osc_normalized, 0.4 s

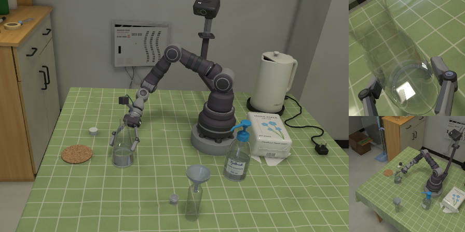R 330 114 66, 33 76 -56, 92 -40 0, 62. Camera 310 964 680, -14 -85 -50, -99 11 9

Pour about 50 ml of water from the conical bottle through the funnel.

[0.000, 0.011, 0.151, 0.000, 0.000, 0.000, -0.16]
